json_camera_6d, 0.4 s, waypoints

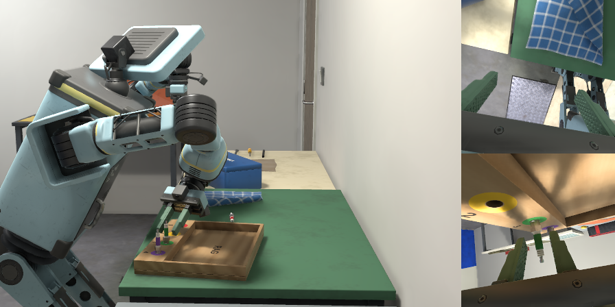R -157 191 1620, -37 68 -63, 90 9 -43, 33. L -178 -120 2215, 0 98 18, -3 18 -98, 110. Base. Camera 557, 0 -98 -18
{"right": {"position": [-0.157, 0.191, 1.620], "rotation": [0.237, 0.723, 0.649, 0.899, 0.090, -0.428], "gripper": 0.033}, "left": {"position": [-0.178, -0.120, 2.215], "rotation": [0.999, 0.003, -0.033, -0.033, 0.182, -0.983], "gripper": 0.110}, "base": [0.000, 0.000, 0.000]}

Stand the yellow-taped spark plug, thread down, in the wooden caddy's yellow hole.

{"right": {"position": [-0.143, 0.152, 1.695], "rotation": [0.286, 0.335, 0.898, 0.932, 0.120, -0.341], "gripper": 0.033}, "left": {"position": [-0.178, -0.120, 2.215], "rotation": [0.999, 0.003, -0.033, -0.033, 0.182, -0.983], "gripper": 0.110}, "base": [0.000, 0.000, 0.000]}
